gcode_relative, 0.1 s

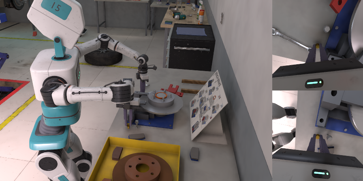R 406 -49 36, 0 -1 -100, 97 -26 0, 16. L 546 305 36, 0 0 -100, 11 -99 0, 16. Base. Camera 281 -1277 909, 12 88 -47, 99 -14 0

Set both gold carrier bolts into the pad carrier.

T1 G91 G1 X-0.1 Y0.1 Z4.5 A0.0 B0.0 C0.0 S0.0
T2 G91 G1 X-0.1 Y0.0 Z4.0 A0.0 B0.0 C0.0 S0.2
